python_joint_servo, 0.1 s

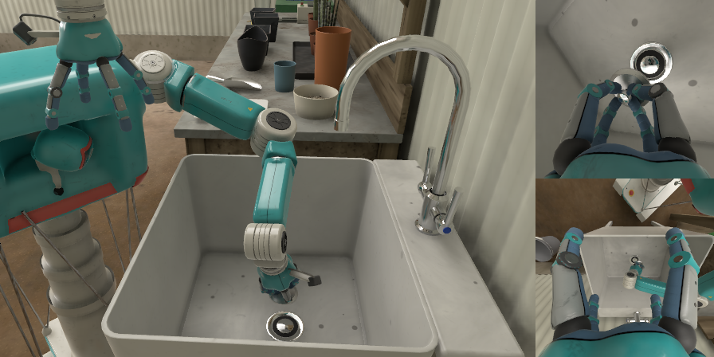R joints 135 27 -79 77 131 -97 -9, 352 46 575, 0 0 -100, 0 100 0, 126, tips 0 -73 123, 72 0 123, 0 72 123, -72 0 123. L joints 62 44 -73 82 -115 95 28, 474 312 113, -13 37 -92, 89 -36 -27, 17, tips 0 15 123, 16 0 123, 0 -15 123, -15 0 123. Torso joints 332. Camera 932 -150 796, -63 57 -52, 67 74 0
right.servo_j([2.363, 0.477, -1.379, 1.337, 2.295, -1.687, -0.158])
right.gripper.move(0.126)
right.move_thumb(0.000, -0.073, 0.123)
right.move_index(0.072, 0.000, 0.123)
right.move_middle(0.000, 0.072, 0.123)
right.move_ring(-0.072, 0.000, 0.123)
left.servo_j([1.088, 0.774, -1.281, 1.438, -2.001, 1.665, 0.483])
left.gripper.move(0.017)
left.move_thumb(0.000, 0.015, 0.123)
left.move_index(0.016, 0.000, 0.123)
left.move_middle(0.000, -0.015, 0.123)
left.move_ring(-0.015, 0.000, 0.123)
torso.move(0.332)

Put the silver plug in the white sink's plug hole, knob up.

left.servo_j([1.085, 0.762, -1.285, 1.422, -2.009, 1.662, 0.494])
left.gripper.move(0.001)
left.move_thumb(0.000, 0.012, 0.121)
left.move_index(0.010, 0.000, 0.121)
left.move_middle(0.000, -0.010, 0.120)
left.move_ring(-0.010, 0.000, 0.120)
